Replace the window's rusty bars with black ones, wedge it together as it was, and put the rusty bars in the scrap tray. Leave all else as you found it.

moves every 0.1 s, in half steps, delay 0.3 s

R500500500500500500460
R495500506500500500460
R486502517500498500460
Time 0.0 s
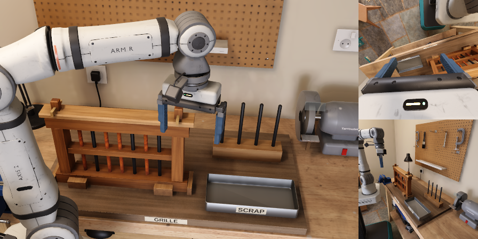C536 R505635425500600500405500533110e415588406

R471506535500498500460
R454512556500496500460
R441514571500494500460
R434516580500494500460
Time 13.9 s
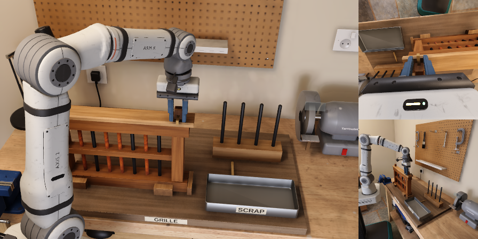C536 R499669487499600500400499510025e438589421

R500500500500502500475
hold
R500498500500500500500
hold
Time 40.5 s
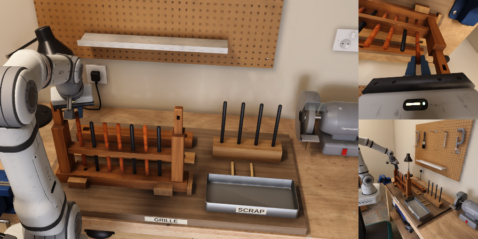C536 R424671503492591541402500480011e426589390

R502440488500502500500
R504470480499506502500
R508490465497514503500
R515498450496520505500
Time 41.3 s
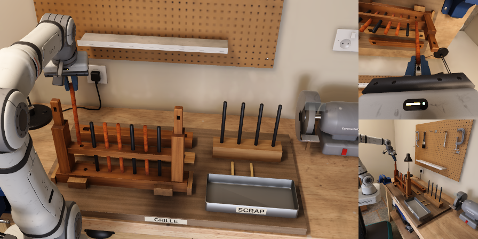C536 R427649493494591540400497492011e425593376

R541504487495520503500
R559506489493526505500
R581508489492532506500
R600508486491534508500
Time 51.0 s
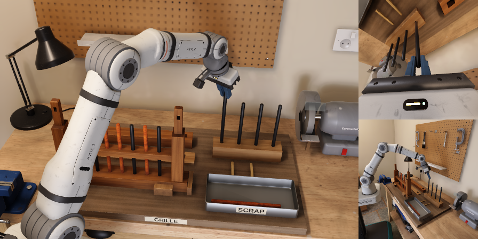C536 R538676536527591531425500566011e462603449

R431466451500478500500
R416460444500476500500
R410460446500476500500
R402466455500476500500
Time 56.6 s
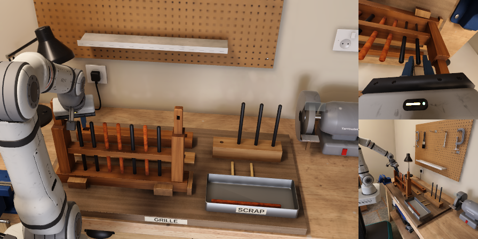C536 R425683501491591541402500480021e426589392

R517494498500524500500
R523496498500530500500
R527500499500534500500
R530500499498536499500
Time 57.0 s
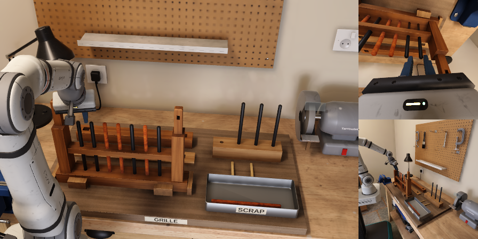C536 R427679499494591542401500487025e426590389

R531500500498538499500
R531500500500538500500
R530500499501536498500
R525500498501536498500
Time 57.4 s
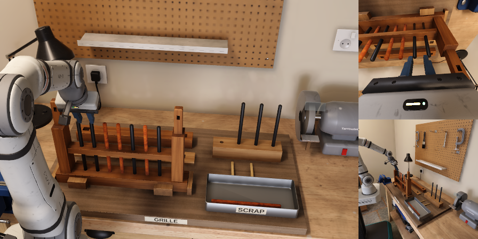C536 R433678498505591542401500511025e426590388

R521502499500534500500
R517504501500528500500
R514506501500520500500
R516516506500512500500
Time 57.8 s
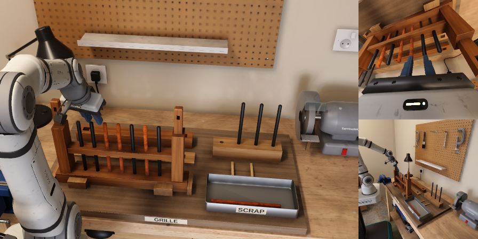C536 R439678498518591538409500541025e426589391

R521528509
R518532512
R511526512
R503514505
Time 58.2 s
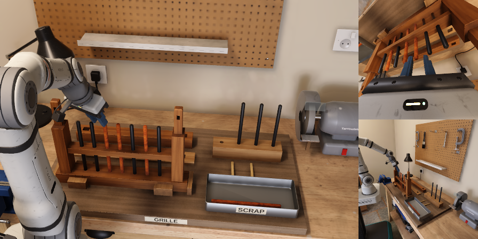C536 R443681499523591536415500553025e426589395

hold
hold
hold
R500500500500500500474
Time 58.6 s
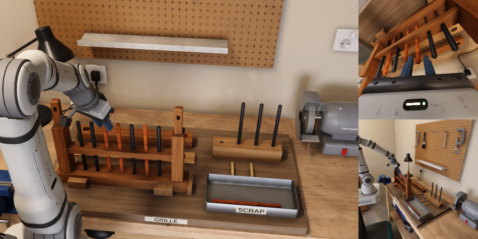C536 R445686501523591535415500553025e426588399

hold
hold
hold
hold
hold
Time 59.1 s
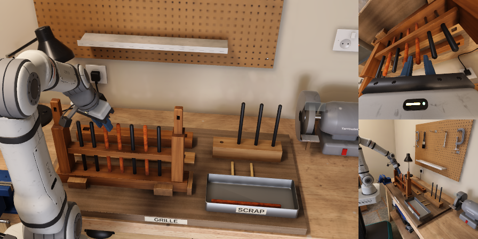C536 R445686500523591536415500553018e426588398

R500498500
R500486500
R500470500
R501442498
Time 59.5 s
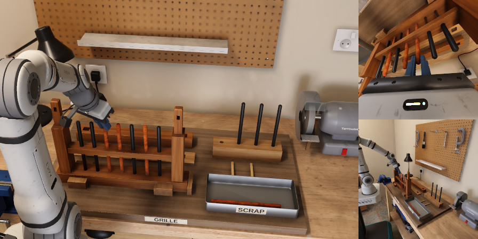C536 R445686500523591536415500553011e426588398

R500416500
R500396500
R500390500
R503398497
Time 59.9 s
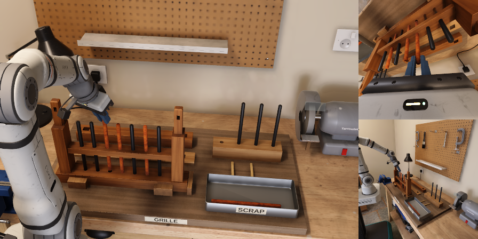C536 R445674500522591535415500553011e426589393

R502412494
R503442487500502500500
R505470475499506502500
R512492451498512506500
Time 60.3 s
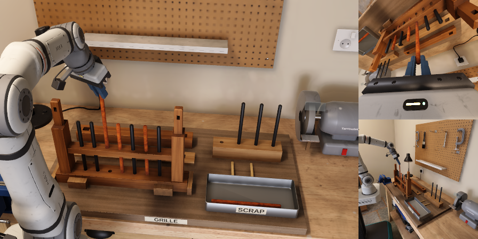C536 R445652500522591535415500553011e425590387

R520502431496518507500
R529504436498516506500
R538506454498514506500
R548510470495516506500
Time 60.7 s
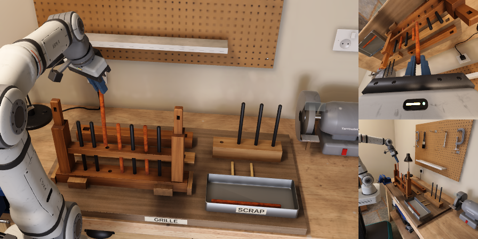C536 R447649492522592533419498558011e424591382

R558510480495520506500
R578510484495524509500
R599512483494526511500
R612514484494526511500
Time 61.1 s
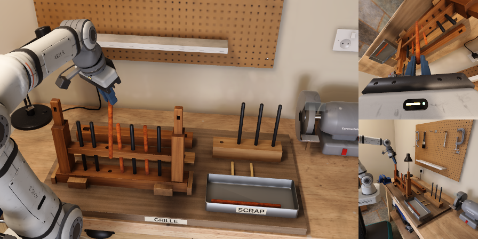C536 R456651482521594528427496568011e419593377

R614514485494526511500
R612514484494526511500
R612514484494528511500
R612514484494528511500
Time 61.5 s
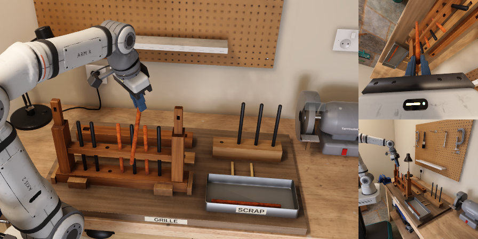C536 R480654478516597520443493582011e415590393

R611518485492528509500
R609526491492528509500
R606534497493530512500
R601546506493528512500
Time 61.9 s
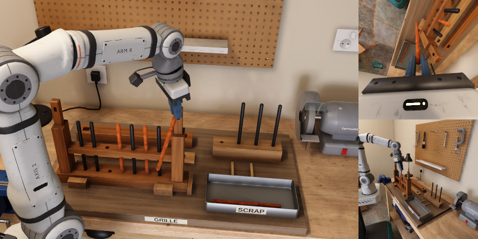C536 R504657474511599512462493592011e427588409

R596556512494526511500
R588564518495526509500
R583568522495526509500
R581570525494526511500
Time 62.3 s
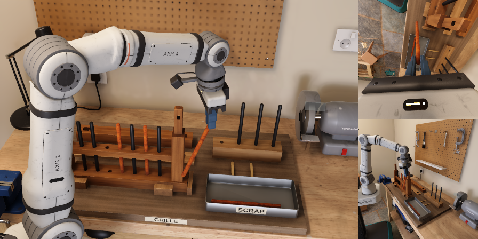C536 R524665474505600506480495598011e442589419

R576566524495526512500
R557552519495522509500
R537538512498516506500
R521540507
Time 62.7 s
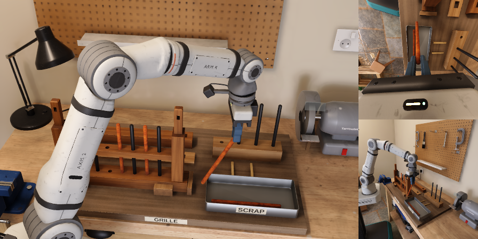C536 R542680479497600502500498600011e463597431

R520550504499502502500
R530556501
R544556497
R562562494
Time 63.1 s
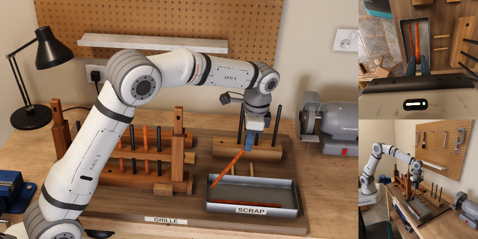C536 R551692481494600500510500599011e477606438

R574576491
R575586494
R566594495
R551600495
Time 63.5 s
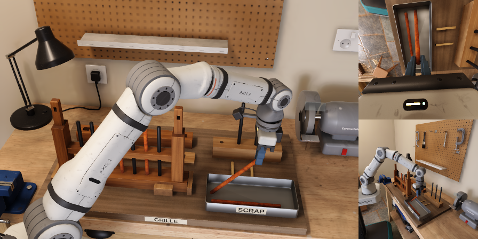C536 R561703480492600500510501599011e485613440

R539602496
R525584498
R514564499
R508542499
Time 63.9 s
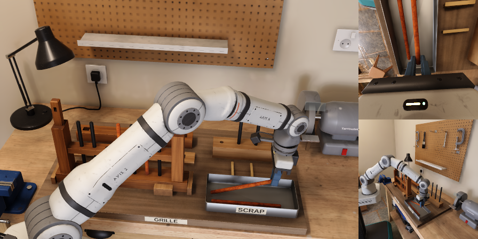C536 R574724479492600500510501599012e499628444

R503530500
hold
R500504500
hold
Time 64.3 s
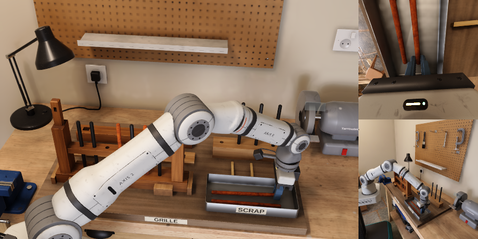C536 R577737479492600500510501599012e505637445

hold
R500498500501500498510
R500498500501500498507
hold
hold
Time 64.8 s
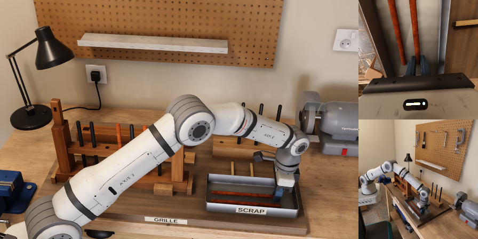C536 R577738479493600500510500599011e506638445

hold
hold
R500492500
R500480500
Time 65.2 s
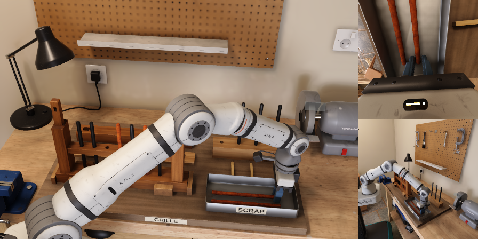C536 R577738479493600501510500599018e506637445

R500464500
R498448499
R496444502500498497512
R492446506501492496500
